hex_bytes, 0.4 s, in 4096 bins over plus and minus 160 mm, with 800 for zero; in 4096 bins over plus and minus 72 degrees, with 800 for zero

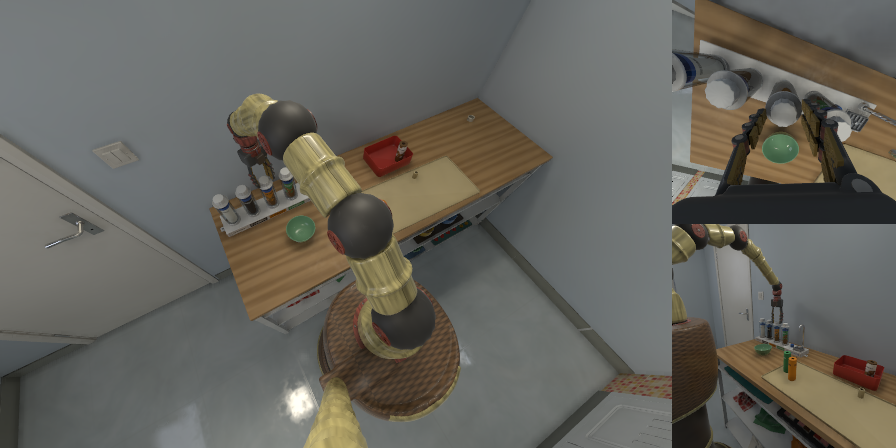R -301 832 661, 1 100 0, 63 0 77, 58. Base. Camera 1054, 0 88 47, 100 -1 0

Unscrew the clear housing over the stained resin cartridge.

7F87F881B7FF80A8008FB800800800
